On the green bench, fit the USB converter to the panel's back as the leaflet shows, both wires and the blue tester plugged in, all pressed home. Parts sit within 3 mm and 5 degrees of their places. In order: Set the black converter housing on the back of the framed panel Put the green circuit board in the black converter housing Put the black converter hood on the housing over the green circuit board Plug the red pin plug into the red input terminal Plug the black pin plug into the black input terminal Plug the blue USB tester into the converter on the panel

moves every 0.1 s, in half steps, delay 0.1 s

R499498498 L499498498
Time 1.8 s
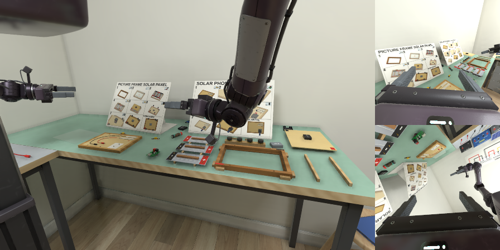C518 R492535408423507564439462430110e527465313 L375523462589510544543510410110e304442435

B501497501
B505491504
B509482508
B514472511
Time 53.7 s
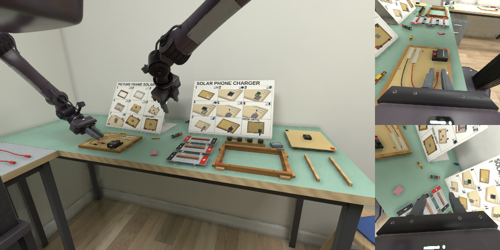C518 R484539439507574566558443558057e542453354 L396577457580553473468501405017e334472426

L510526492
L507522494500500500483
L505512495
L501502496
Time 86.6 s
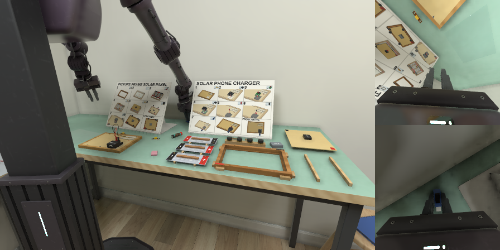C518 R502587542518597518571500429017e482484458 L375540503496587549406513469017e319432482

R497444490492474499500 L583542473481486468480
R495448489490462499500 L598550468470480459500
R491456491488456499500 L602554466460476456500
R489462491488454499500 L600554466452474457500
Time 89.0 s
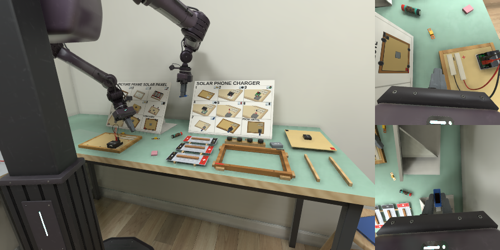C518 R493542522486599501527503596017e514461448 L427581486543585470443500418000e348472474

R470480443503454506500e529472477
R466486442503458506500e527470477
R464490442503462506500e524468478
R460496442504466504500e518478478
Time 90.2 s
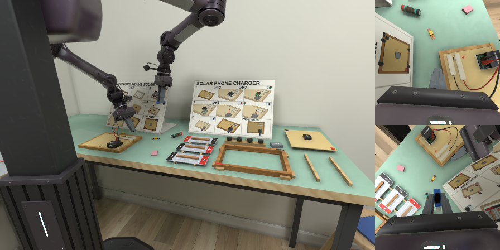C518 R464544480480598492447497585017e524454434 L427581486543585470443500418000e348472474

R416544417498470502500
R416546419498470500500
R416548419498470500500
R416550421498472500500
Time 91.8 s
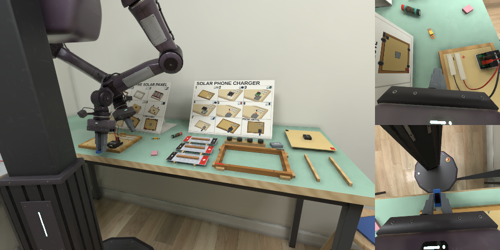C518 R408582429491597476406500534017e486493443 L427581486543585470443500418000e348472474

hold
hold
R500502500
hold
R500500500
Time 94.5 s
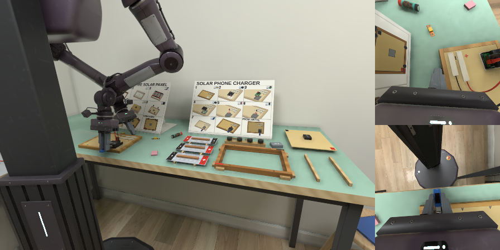C518 R409582433492597476406500533017e486492444 L427586485544585470443500418000e352475471

hold
L498500496
R500500500500500502500 L496500496500500502500
hold
L498498498
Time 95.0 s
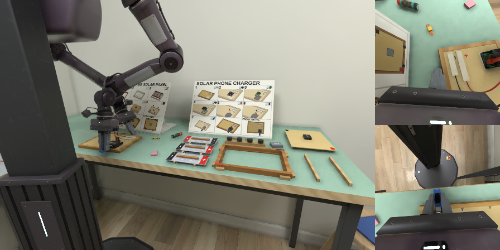C518 R409583433491597476406500533017e486492444 L427586485543585470443500418000e352475471

R502500504
R503500510
R503500510
R503500510
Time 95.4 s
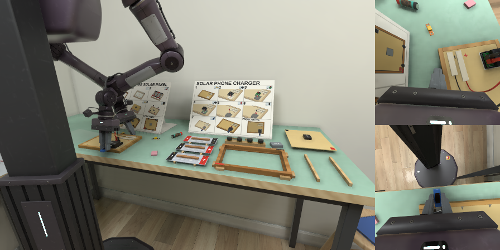C518 R410583434491597475406500533017e487491445 L427586485543585470443499418000e352475471

R503500510
R503502510
R503502510
R505502513e499494512
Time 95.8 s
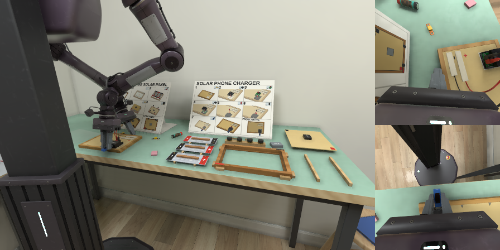C518 R410582435491596475406500533017e487491445 L427586485543585470443500418000e352475471

R505502513
R505502515
R504504517
R504504517
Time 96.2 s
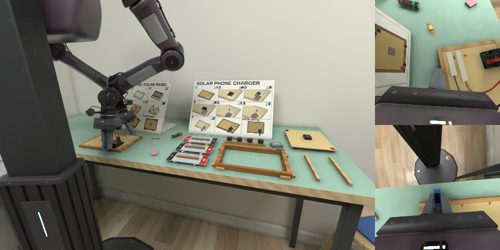C518 R411582437491596475406500533017e487490446 L427586486543585471444500417000e352475471

hold
hold
R502502504
R500502500
R499500494
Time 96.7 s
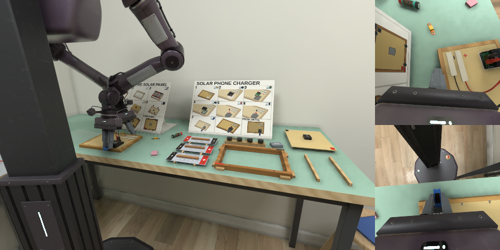C518 R411582438491596475406500533017e487490447 L427586486544585471444500417000e352475471

R497500490
R495500487
R495498487 L497498494500500500500
hold
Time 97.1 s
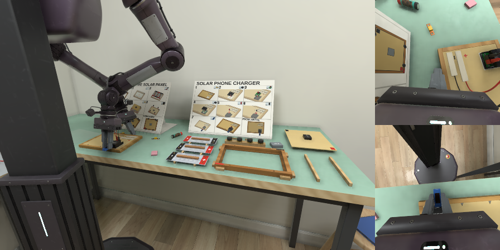C518 R411583436491597476406500533017e487490446 L427586485543585470443500418000e352475471

R497500494
hold
hold
hold
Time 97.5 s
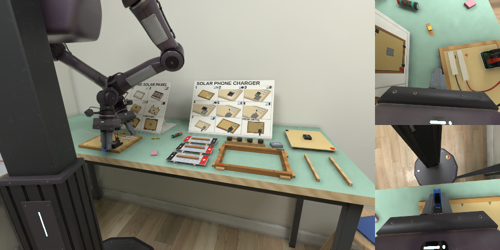C518 R410583435491597476406500533017e487490446 L427586485543585470443500418000e352475471

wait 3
R500498502
R502498504500500500515
R502500504500500500510
hold
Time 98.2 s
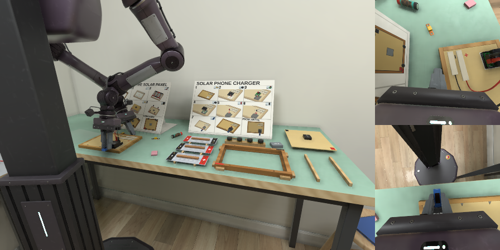C518 R410582436491597475406500533017e487490446 L427586485543585470443500418000e352475471

hold
R498496500 L498496500
R498484498 L495480506
R500470500 L489462513500500500515
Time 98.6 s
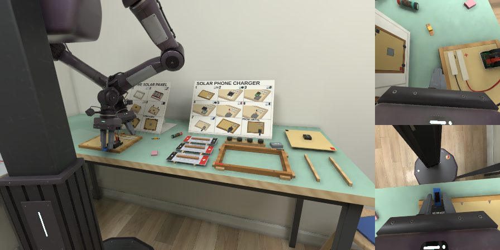C518 R411581436491597476406499533027e487490446 L426585486543585470443500418000e351474472

R506474517 L472444521
R511484533 L459430526500500500532
R511496533 L449426529
R508504523 L449428529500500500527
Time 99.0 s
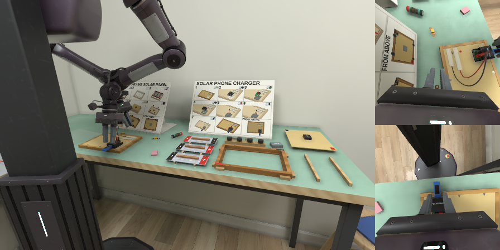C518 R413577442491597476406499533027e489488448 L418571492543585470444500417028e338465478

R505510511 L460442522
R502512500 L472458513
R500512496 L487478505
R500512496
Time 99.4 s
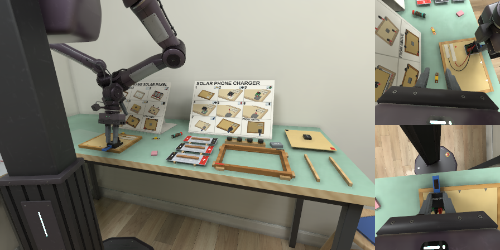C518 R413579444491597476406500533027e489488449 L412561496543585471444500417040e331459479

hold
hold
hold
R500512496 L498498498
hold
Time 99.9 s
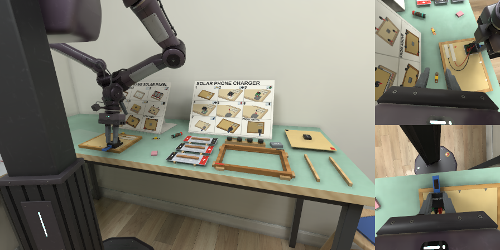C518 R413579444491597476406500533027e489488449 L412561495543585470444500417040e331459479

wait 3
L498498500
L498498502
hold
hold
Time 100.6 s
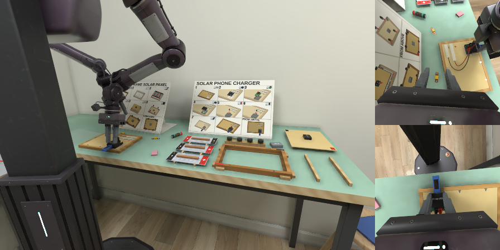C518 R413579444491597476406500533027e488488449 L412561496543585470444500417040e331458480

hold
R500492496500500500504
R503468492500500500510
R514442485
R528430479500500500522e537466510
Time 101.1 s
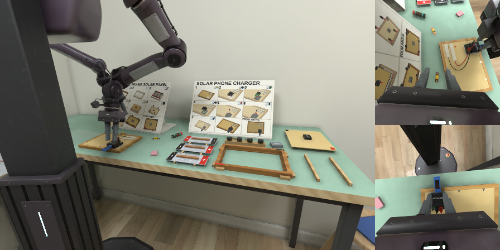C518 R414574443491597475406500533027e490487449 L412561496543585470444500417040e331458480

R543428474e546444523
R549430471500500500517e548434525
R541444474e539446516
R528460481e525464509
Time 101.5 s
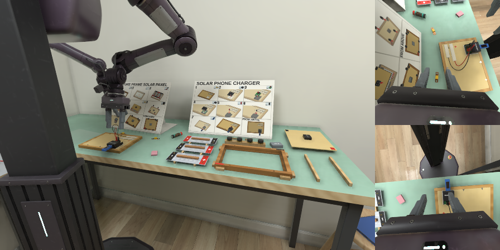C518 R423559438491597476406499533055e500476452 L412561496543585470444500417040e331458480

R513480489e512482505
R503494494
hold
hold
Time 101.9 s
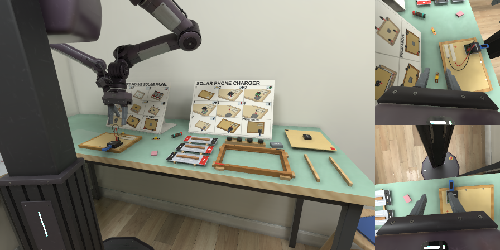C518 R426555436491597476406500533055e504471453 L412561496543585470444500417040e331458480

hold
hold
hold
hold
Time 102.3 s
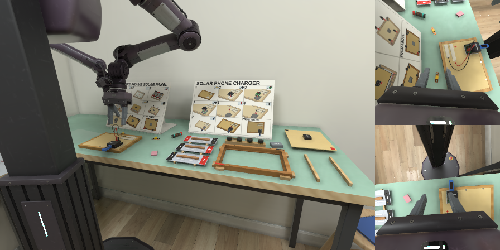C518 R426555436491597476406500533055e504471453 L412561496543585470444500417040e331458480

hold
hold
hold
hold
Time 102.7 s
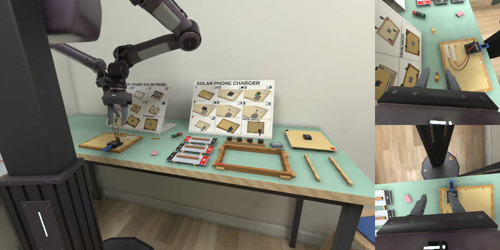C518 R426555436491597476406500533055e504471453 L412561496543585470444500417040e331458480

done
